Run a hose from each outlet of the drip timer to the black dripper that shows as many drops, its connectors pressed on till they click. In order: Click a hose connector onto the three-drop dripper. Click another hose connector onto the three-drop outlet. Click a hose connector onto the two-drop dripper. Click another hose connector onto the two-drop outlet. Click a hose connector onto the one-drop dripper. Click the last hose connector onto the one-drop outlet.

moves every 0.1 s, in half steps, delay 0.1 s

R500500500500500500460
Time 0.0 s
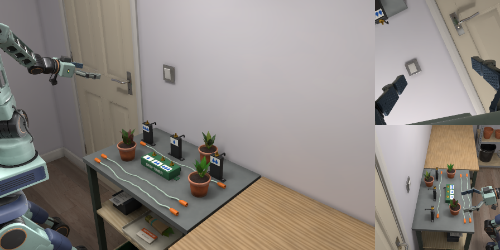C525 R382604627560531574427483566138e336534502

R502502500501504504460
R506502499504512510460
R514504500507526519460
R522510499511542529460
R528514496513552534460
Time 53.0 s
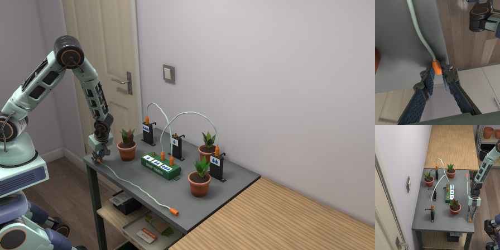C525 R390701583470587539431508428017e397559524

hold
hold
hold
hold
R502484498
R503466495
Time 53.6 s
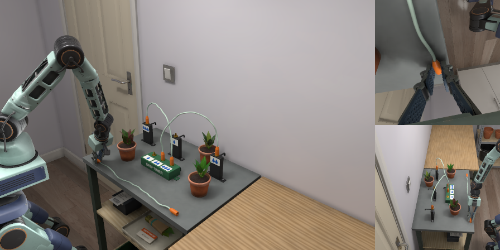C525 R390701583470587539431509428017e397559524

R508438487502500498500
R515416477
R523404468502498498500
R529402463501496496500
R537404462501494492500
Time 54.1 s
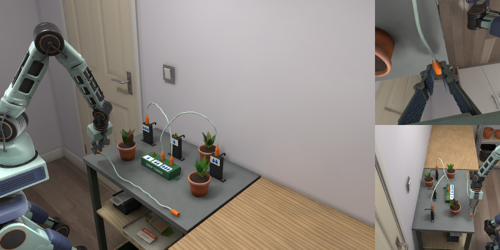C525 R394680577473587540432511428017e375543520

R543406465502492488500
R554412471503490481500
R562418480504488475500
R566434496505484469500
R566450508505482467500
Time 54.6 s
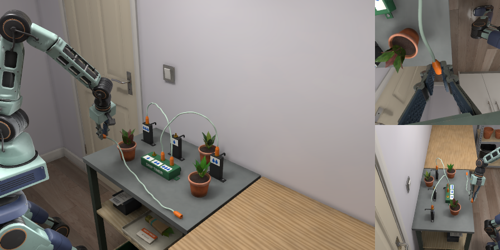C525 R407656570485590541441525423017e355536518

R562470519505484467500
R559482527505484465500
R556492534503484465500
R554496536501484465500
R553504538501484465500
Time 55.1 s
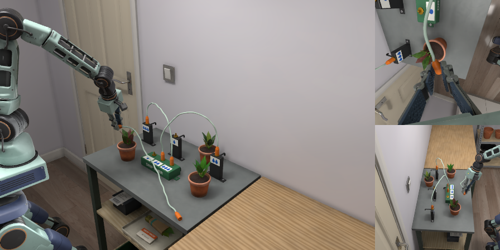C525 R423650576507590543465542416017e354535519

R551510539500484464500
R553514540498484464500
R553516540496484464500
R553518540496484464500
R553520538497486466500
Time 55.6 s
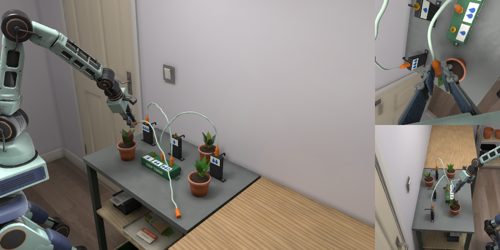C525 R436653586527586543491547412017e360537520

R556522534494486464500
R558524532494486464500
R559524529493486465500
R560524523493488465500
R563522516491488465500
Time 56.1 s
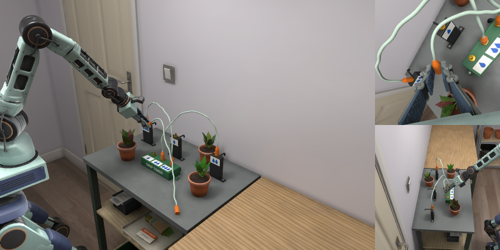C525 R452659595547577544518541410017e373543523

R564522510491488465500
R567520504491488465500
R568516497489488465500
R566510492489490465500
R559506491489492467500
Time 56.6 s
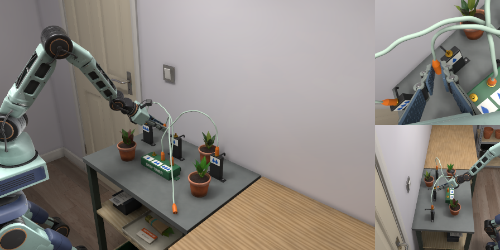C525 R470664597565563544539522410017e388552526

R545502493489494471500
R532500499490496477500
R518500501494498485500
R510498502496498490500
hold
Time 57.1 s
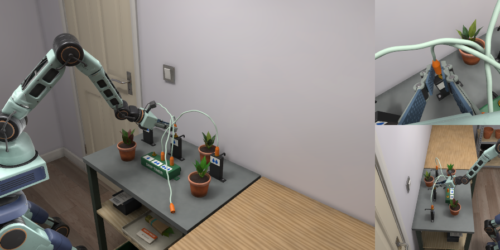C525 R481665596576550542547504412017e395558529

hold
hold
hold
R502506500498500498500
R502514498497500496500
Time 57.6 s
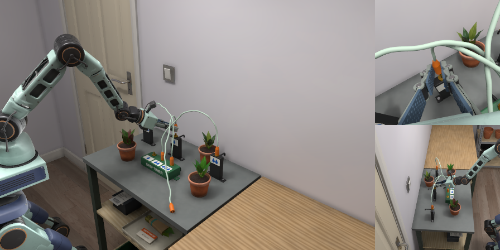C525 R482665596577549542547502412017e395559530

R502518500
R500516500500500498500
R500516500
R498518500
R500514500
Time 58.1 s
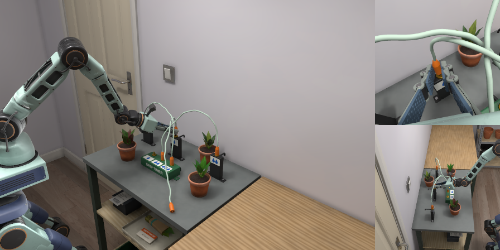C525 R482669596578547542547501412017e398562531

hold
hold
R498526498497500505500
R495542497497500507500
R493550495497500509500
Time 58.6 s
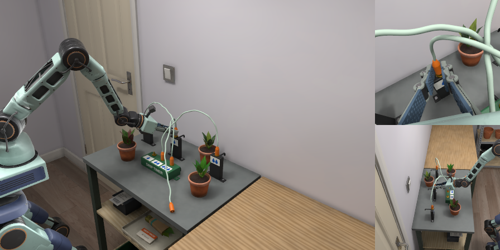C525 R482670596578546542547500412017e399562531

R491558495496500511500
R491558495
R491548495
R495532497494500513500
R498516498496500511500
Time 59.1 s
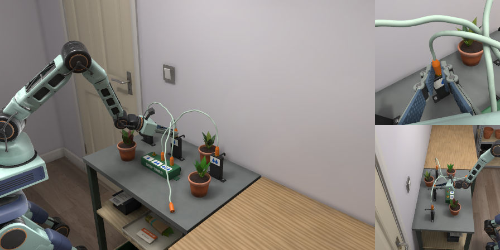C525 R482671596579544542547500412017e401565532

R498506498497500507500
R500498498
R500496498
hold
hold
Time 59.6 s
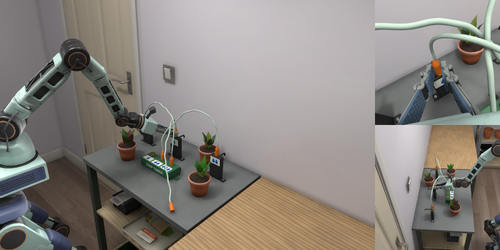C525 R482671596577548542547500412017e399563532

R500498500500500500512
R500500500
hold
hold
hold
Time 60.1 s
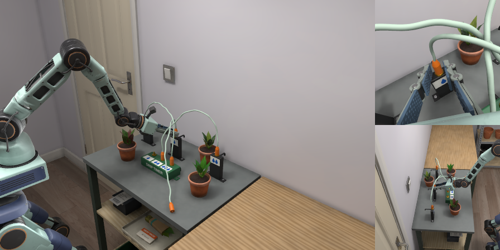C525 R482671596577548542547500412029e399563532

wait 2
R496498499494498501500
R489496496486496502500
R480492491476494504500
R474488486468494505500
R467488481466492505500
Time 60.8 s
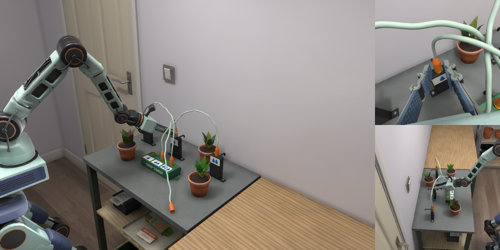C525 R479670594575554538550490414029e391557536

R462488478465490507500
R459492472465490507500
R453492471467488507500
R450496463467488509500
R448498453465488509500
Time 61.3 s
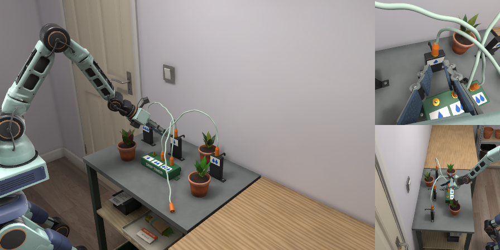C525 R469667588568568527559470425029e378549541

R448500441465488509500
R452504426467488509500
R464508412467486511500
R477512402468486513500
R494516398468486513500
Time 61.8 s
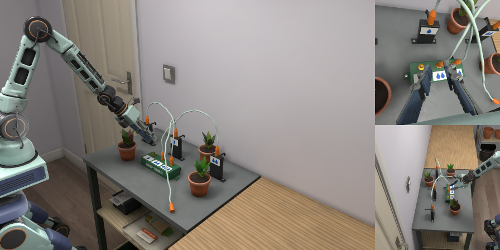C525 R455668571559580512571456445029e362543547

R508520394470486513500
R522524393470484513500
R531524398470484513500
R535526401470484515500
R538528405470484517500e555534518
